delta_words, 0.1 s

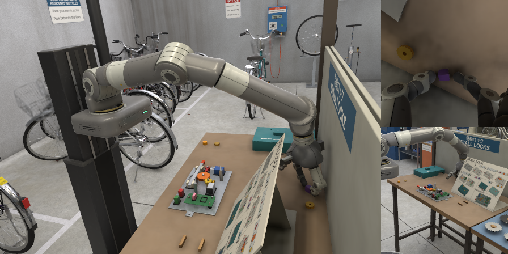R 344 573 786, 17 98 4, -22 0 98, 35, tips 0 -30 176, 30 125 157, 0 28 178, -30 125 157. Base. Camera 599, -4 38 93, 99 10 0

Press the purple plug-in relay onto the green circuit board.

R up 1 tipaway 0 close 1t500500500m500500500r500501500 B500500500
